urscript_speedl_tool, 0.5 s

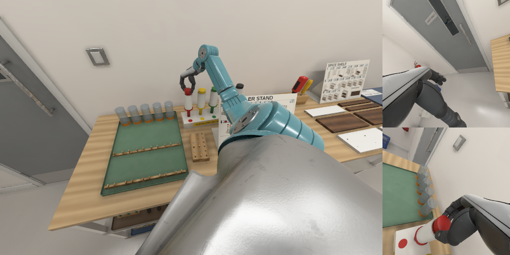R -19 371 661, 0 100 -2, -81 1 58, 34, tips 15 22 124, 21 71 125, 4 71 126. L -536 89 -141, 0 100 0, 85 0 -53, 96, tips 15 12 123, 21 -106 124, 4 -106 125. Base. Head -58 46. Camera 618, 0 72 70, 100 0 0

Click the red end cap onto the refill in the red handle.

speedl(in_tool([-0.001, -0.001, 0.024, 0.00, 0.00, 0.00]), a=5) # right
rq_move(204) # right
set_thumb([0.000, 0.000, 0.000]) # right
set_index([0.000, 0.000, 0.000]) # right
set_middle([0.000, 0.000, 0.000]) # right
speedl(in_tool([0.000, 0.000, 0.000, 0.00, 0.00, 0.00]), a=5) # left
rq_move(0) # left
set_thumb([0.000, 0.000, 0.000]) # left
set_index([0.000, 0.000, 0.000]) # left
set_middle([0.000, 0.000, 0.000]) # left
set_base([0.000, 0.000, 0.000])
set_head([0.00, 0.00])
